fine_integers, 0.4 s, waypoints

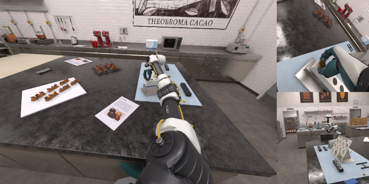R 382 -788 166, 0 0 -100, 89 -45 0, 27, tips 15 27 124, 24 68 125, 6 70 125, -9 40 66, -21 39 59. Base. Head -58 34. Camera 56 -83 563, 41 -70 -58, -85 -53 3
38232,-78814,16612,-26726,-16468,-32,2651,1527,2745,12416,2392,6826,12488,607,6967,12489,-948,3958,6576,-2139,3882,5930,0,0,0,-10164,5986

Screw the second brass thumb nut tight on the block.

38218,-78858,16612,-28550,-13157,-24,629,1664,4472,11915,2283,5996,12342,606,6039,12227,-950,4027,6369,-2092,3890,5718,-2,15,1,-10069,5981
